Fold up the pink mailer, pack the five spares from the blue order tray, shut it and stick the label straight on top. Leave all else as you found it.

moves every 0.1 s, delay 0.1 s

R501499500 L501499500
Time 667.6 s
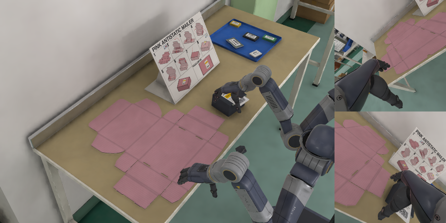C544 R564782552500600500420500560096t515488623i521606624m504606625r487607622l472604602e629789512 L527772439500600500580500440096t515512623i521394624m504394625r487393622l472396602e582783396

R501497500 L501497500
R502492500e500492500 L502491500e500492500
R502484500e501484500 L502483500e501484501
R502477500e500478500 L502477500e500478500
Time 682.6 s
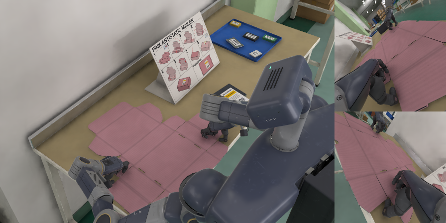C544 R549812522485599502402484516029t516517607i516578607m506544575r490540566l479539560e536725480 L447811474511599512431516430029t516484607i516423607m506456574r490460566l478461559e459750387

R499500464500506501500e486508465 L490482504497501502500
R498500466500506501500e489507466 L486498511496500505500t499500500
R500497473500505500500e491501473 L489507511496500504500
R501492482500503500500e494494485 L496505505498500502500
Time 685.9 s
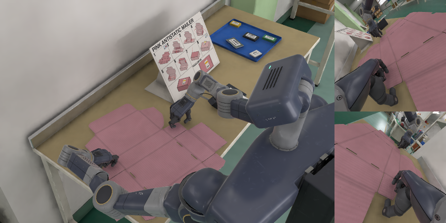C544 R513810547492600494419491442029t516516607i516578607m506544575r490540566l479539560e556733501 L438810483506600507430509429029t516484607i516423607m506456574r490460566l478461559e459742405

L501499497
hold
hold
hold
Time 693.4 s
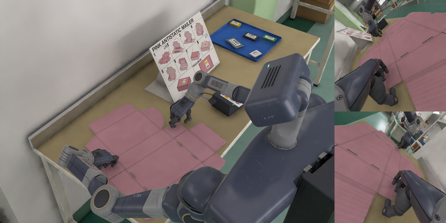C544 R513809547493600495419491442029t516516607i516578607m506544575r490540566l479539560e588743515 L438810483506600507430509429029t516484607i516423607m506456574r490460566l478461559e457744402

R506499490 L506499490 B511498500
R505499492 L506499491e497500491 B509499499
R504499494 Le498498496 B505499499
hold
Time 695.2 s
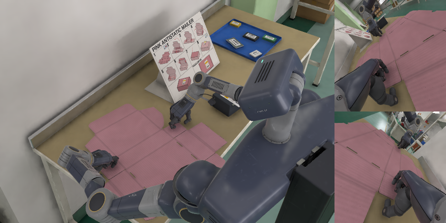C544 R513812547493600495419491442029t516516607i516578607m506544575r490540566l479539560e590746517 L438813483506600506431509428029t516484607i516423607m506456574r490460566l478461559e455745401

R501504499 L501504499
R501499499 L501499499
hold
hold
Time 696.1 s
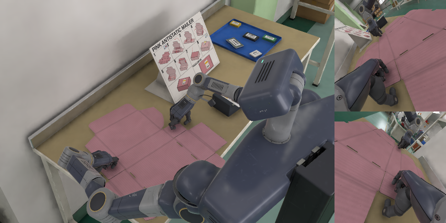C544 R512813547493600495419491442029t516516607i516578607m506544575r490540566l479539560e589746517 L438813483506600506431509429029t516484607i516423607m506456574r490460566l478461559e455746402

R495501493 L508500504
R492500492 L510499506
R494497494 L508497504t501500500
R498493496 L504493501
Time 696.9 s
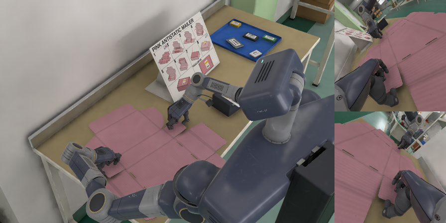C544 R510808545493600496419492442031t516515608i516578607m506544575r490540566l479539560e591746517 L441808485506600507430509429031t516485608i516423607m506456574r490460566l478461559e454745400

R491477491 L511477507t500497498
R487477488t500504498 L514477510t500496498
R483479484e494492504 L518479513e497492505
R479482481498499501500e492493503 L522482517501500498500e499492507
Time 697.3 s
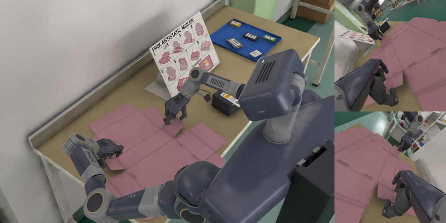C544 R506798541493600496418492443030t516516607i516578607m506544575r490540566l479539560e592743519 L445798489505600507430508429029t516484607i516423607m506456574r490460566l478461559e452742400

R475489479497501502500t500503499 L526489520502498497500
R473497478497504504500 L527497522503496496500t500498499
R472506479495509508500 L526505523506492494500
R472512481493513512500t500498501 L525511524510487491500t500502501
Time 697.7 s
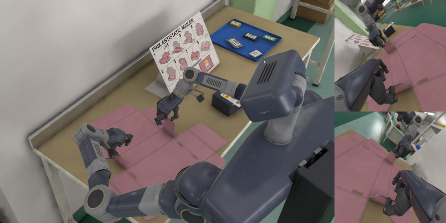C544 R494793532486599493416484449023t516522605i516578607m506544575r490540566l479539560e590745518 L456793498510599513436516425023t516478605i516423607m506456574r490460566l478461559e454743402

R474516483492516515500e509532481 L522516523514484489500t500505502
R475513484492516518500t500496501e511533477 L521514521517483488500t500505501
R481514484494514517500 L519514515516485490500
R486518486496512515500 L516517511514488493500t500502500
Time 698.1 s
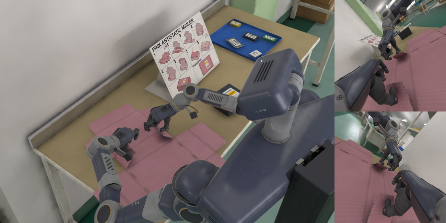C544 R482801524459590487414457474029t516517607i516578607m506544575r490540566l479539560e594759508 L465801509519590539461544419029t516483607i516423607m506456574r490460566l478461559e463759396

R490521490498509512500 L512520509511491495500e523523498
R493521494498506509500 L508520506508494496500
R496513498499503505500 L503513503505497498500t500501500
R499505497i500501500 L503504501501500500500
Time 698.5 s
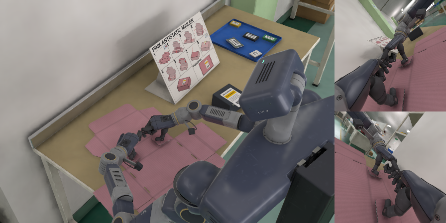C544 R480805523449585489417448482029t515516607i516577607m506544575r490540566l479539560e594767500 L468805512519585550469553421029t515484607i516424607m506456574r490460566l478461559e471766395

R501497499501495496500 L500496499495505502500i500498501
R505487502502491491500t502499500 L496486495491509504500t502500500
R509479505503490488500 L492479492489510506500
R514478507504490488500 L490479487489509507500
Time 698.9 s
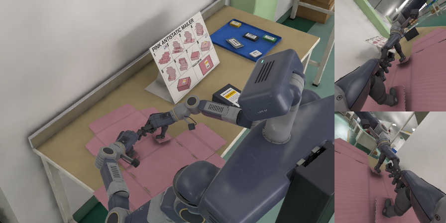C544 R481802524460591487413458472029t517516607i516577607m506544575r490540566l479539560e593761507 L465801510519591538459542419030t516484607i516422608m506456574r490460566l478461559e464759397

R517481509505491488500e497472523 L488482484489509507500
R518486510505491489500t499500500e496473520 L487486484490509506500t500499500i500501500
R517491510504492491500 L487491487492508505500
R515495510503493492500 L488495488493507505500
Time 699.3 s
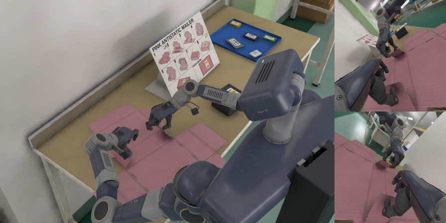C544 R489796528477597490413475458029t516516607i516577607m506544575r490540566l479539560e592750515 L460796503514597522445526420029t516484607i516423608m506456574r490460566l478461559e457750399

R514497509503493493500 L489497488493507505500e492484507
R515497508503493493500 L489497487494507504500e493485506
R519498507503493494500 L490497483495507504500e494488502
R524498504503493494500 L491498477495507505500e494491496
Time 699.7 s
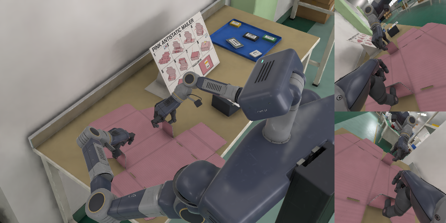C544 R496795533488599493416485448029t516516607i516577607m506544575r490540566l479539560e591745518 L455795497510599512436515425029t516483607i516423608m506456574r490460566l478461559e453744400

R532500495503494495500 L498500467496506504500e495499481
R540501485502496497500 L507501458497504502500e497505467
R546502474501498499500 L516503450e501511455
R549502468 L522503446500501500500e507514448
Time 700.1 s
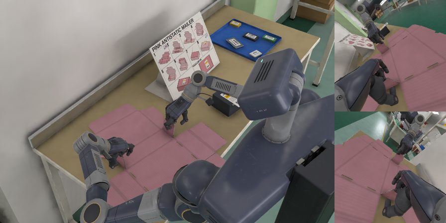C544 R516796526492600496419491442029t516516607i516577607m506544575r490540566l479539560e606748516 L458796476506600507431509429029t516483607i516423608m506456574r490460566l478461559e452745385

R549503466 L524504445500501500500e513515447
R549504466e546514473 L524504446e517513449
R549505466499499499500e544512469 L524504446e522511449
R548506466e541512464 L523506446e527510451
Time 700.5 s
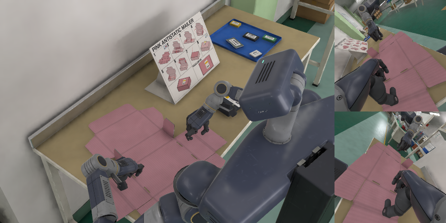C544 R535797514492600496419492442029t516516607i516577607m506544575r490540566l479539560e628755504 L468797456506600507430509429029t516483607i516423608m506456574r490460566l478461559e461752361

R542514469e534512461 L521514452e530510458
R535523474e526511463 L518523461e529510468
R522528483 L513529475e523509481
R511528491 L507529487
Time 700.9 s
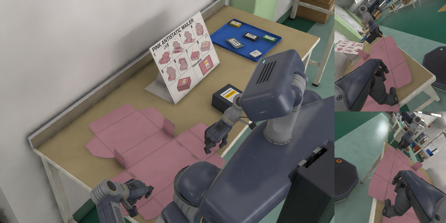C544 R550807503493600495419491442029t516516607i516577607m506544575r490540566l479539560e640760488 L476808439506600507430509429029t516483607i516423608m506456574r490460566l478461559e474756347

R505519496 L503518495
hold
L501500499
hold
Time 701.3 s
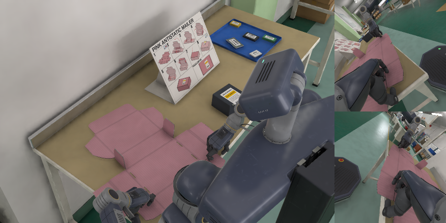C544 R551811502493600495419491442029t516516607i516577607m506544575r490540566l479539560e640761486 L476811438506600507430509429029t516483607i516423608m506456574r490460566l478461559e476757346

hold
hold
R500500501
R499500501
R500500500 L500499499
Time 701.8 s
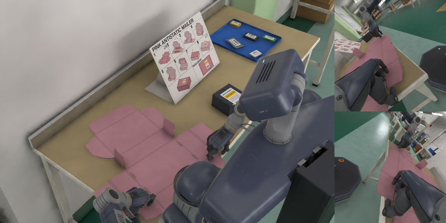C544 R551811503493600495419492442029t516516607i516577607m506544575r490540566l479539560e640761486 L476811438506600507430509429029t516483607i516423608m506456574r490460566l478461559e476757346

hold
hold
hold
R500504499 L502505500
R499508498 L504509501
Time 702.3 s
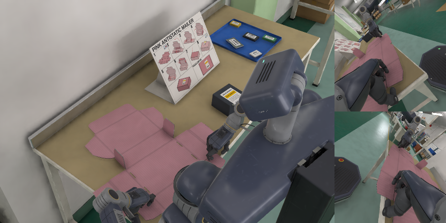C544 R551812502493600495419492442029t516516607i516577607m506544575r490540566l479539560e640762486 L476812438506600507430509429029t516483607i516423608m506456574r490460566l478461559e476758346

R495507495 L507506503
R492502492 L509501506
R494498493 L508497505
R497494497t501501500 L504494502500499500500
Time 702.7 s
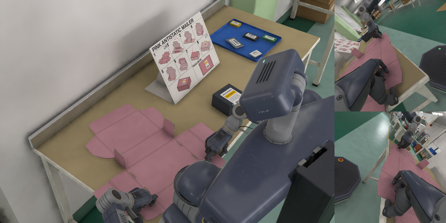C544 R549813501494600495419492442030t515515607i516577607m506544575r490540566l479539560e639763486 L479813440506600506430509429030t516484607i516423608m506456574r490460566l478461559e476759347

R498491498 L503491501t499499499
R498488497 L503488501
R497483495 L505484502
R494479493t500503498 L507479504
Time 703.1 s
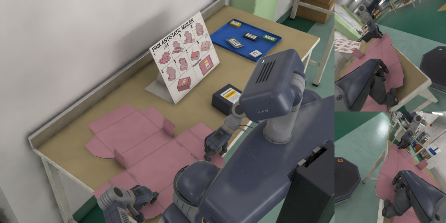C544 R548809500493600495419492442031t516515608i516577607m506544575r490540566l479539560e639762487 L479809440506600506431509428031t516485608i516423608m506456574r490460566l478461559e475758347

R491478490 L510477507t500497498
R487478488t499504498 L513477510
R483479484t499504498 L518479513e489497510
R479482481499500502500 L521482516501500498500t500496498e489499512
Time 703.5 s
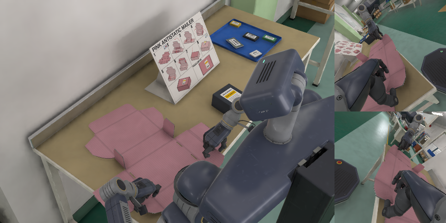C544 R545799498494600496419492442030t516515607i516577607m506544575r490540566l479539560e637760491 L483799443505600506431508428030t516485607i516423608m506456574r490460566l478461559e471756349

R475489479498501503500t499504498 L525489520502499497500
R472497477496503504500e488510500 L527497522504496496500
R470506478494508508500e492517484 L526505524507492493500
R471512482493513512500e497524466 L524511524510487490500t501503501
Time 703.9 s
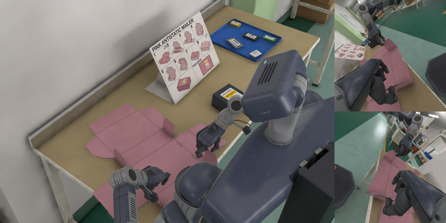C544 R535793488489599493417487446023t515522604i516577607m506544575r490540566l479539560e633763491 L493793452508599511434514426023t515478604i516423608m506456574r490460566l478461559e472759354

R473516484492516516500t501493502e502526452 L521516523514484489500t501507502
R474511483492517519500t501495501e508516456 L521512522517483489500t500505502e540518484
R480513485494515517500t501496501e513502473 L519513517516486491500t500504501e522503485
R485518487496512515500e514494489 L516518513514489493500e510497488
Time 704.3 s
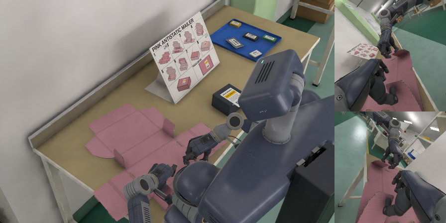C544 R521800480461591488413459471028t516517607i516577607m506544575r490540566l479539560e636770475 L503799464519591537459541419029t516484607i516423608m506456574r490460566l478461559e486767348

R490522491497508512500t500498500e510494496 L511522509511491495500e507499493
R493521495498506508500e505498497 L506521506508493496500e512504496
R497513498499504504500e502499497 L503512503
R500506498500500501500 L502505500i500498500
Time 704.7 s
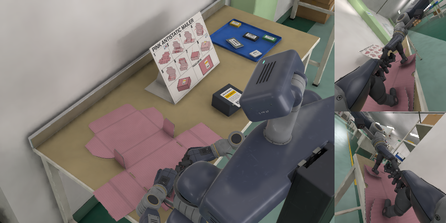C544 R518806478449585489417448482030t515515607i516577607m506544575r490540566l479539560e639768474 L506805467519585549470553421030t515485607i516424608m506456574r490460566l478461559e489766346

R502498500501495496500t502499500e497501506 L499496498496505502500t502500500
R505488503502491491500 L496486495491509504500
R508480507503490489500t502499500 L492478492489510505500
R513479508503491489500 L489479488489510506500
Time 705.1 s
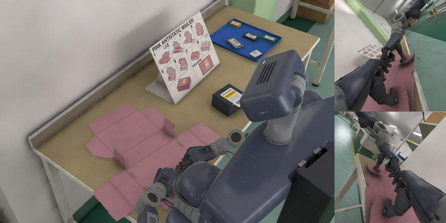C544 R519803479459590488414457473030t516515607i516577607m506544575r490540566l479539560e637767481 L504802465519590539461544419030t516484607i516422608m506456574r490460566l478461559e479762349

R516482509504491489500 L487483486490510507500t500499500
R516486510504491490500t499501499 L486487485490509507500
R515491510504492491500 L487492486491508506500
R514495509504493492500t499501500 L488495488493507505500
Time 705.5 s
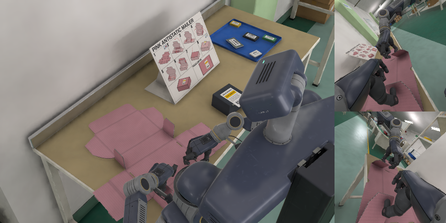C544 R526796484475596489413473459029t517516607i516577607m506544575r490540566l479539560e636760492 L498796458514597522446526420030t516484607i516422608m506456574r490460566l478461559e468754351

R514497509504494493500 L487496488494507504500
R514496509503494494500 L485495488494507505500
R515493512503493494500 L481490489495507505500
R516490518503492494500 L476486493495507505500
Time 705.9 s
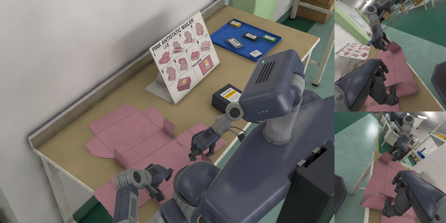C544 R533795488486599492415484450029t516517607i516577607m506544575r490540566l479539560e636754499 L492794453509599511436514425029t516483607i516422608m506456574r490460566l478461559e462748353

R516493528503494495500 L472486514495501504500e477481524
R516499537502496497500 L471488537495494503500e474483541
R516506546501497498500 L477494553496491503500e477487554
R517511552 L488502557496490504500e483490558
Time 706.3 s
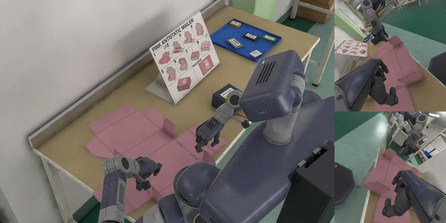C544 R540793502493600495419491442029t516517607i516577607m506544575r490540566l479539560e636749503 L479788462504600504437505423029t516483607i516422608m506456574r490460566l478461559e452741368

R517513553500500500500 L511511551497490503500e492498553
R516514552 L532519541499491502500e501507544
R514518549 L539527529501493501500e507512535
R511523543 L536532521501495501500
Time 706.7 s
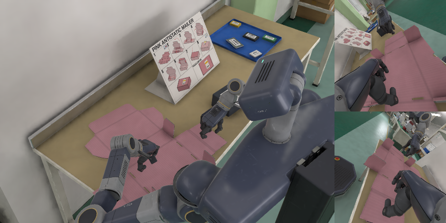C544 R547800529493600495419491442029t516517607i516577607m506544575r490540566l479539560e633747507 L487796484500600499448500414029t516483607i516422608m506456574r490460566l478461559e451742388

R506527530 L524534512501497501500
R502528517 L512534505501498500500
R500517507 L504530501
R500505501 L502525499e506510501
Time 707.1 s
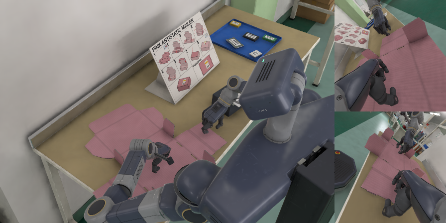C544 R548811538493600494419491442029t516517607i516577607m506544575r490540566l479539560e627750509 L494809488500600499451500413029t516483607i516422608m506456574r490460566l478461559e455749393

L502519498
L501515499
L501516498t500501500
Li500501501
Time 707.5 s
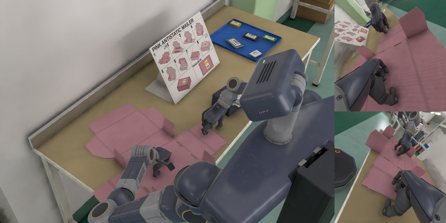C544 R548810537493600495419492442029t516517607i516577607m506544575r490540566l479539560e626750509 L494813488500600501452501412029t516482606i516422607m506456574r490460566l478461559e456750394

R499501501
Lt500502501
hold
hold
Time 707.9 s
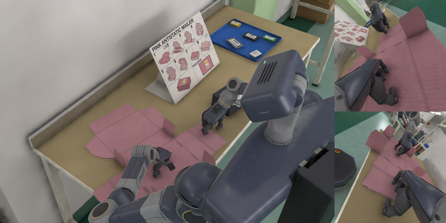C544 R548811538493600495419492442029t516517607i516577607m506544575r490540566l479539560e626750509 L494813488499600501452500412029t516483606i516423607m506456574r490460566l478461559e456750394

R499500501
R499500502
Lt500502501
Li499501502
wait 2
R499505500
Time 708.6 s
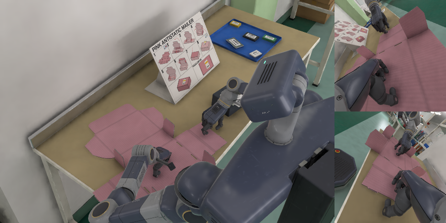C544 R548811538493600495419492442029t516517607i516577607m506544575r490540566l479539560e626750509 L494813489499600501452500412029t516484607i516423607m506456574r490460566l478461559e456750394

R497509499 Li499499502
R493507495
R490502493
R493497494
